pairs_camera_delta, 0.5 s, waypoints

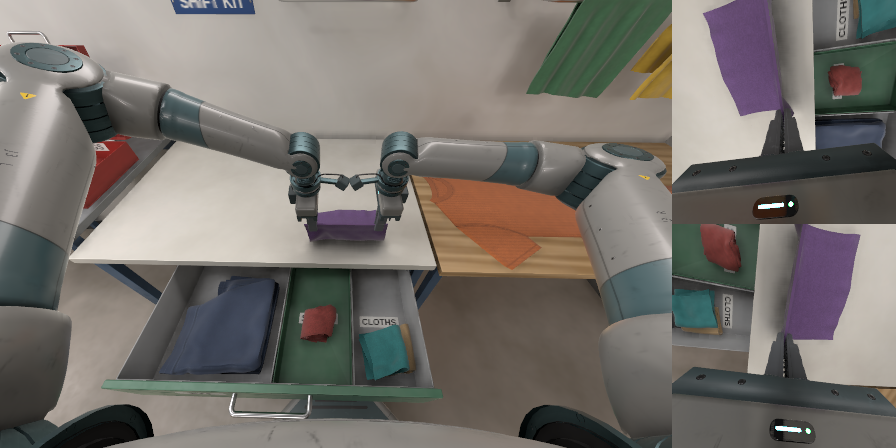R 125 5 675, 0 55 84, -1 -84 55, 3. L -67 5 674, 0 55 84, 1 84 -55, 3. Base. Head 0 49. Camera 798, 0 -66 -75

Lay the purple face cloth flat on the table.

R: position x=-4 y=-46 z=+94 rotation rx=-18.0 ry=-1.4 rz=-2.7 grip=-3 | L: position x=-3 y=-38 z=+87 rotation rx=-18.1 ry=-1.6 rz=-2.9 grip=-3 | base forward=+0 left=+0 turn_left=+0.0 | head pan=+0.0 tilt=-0.1
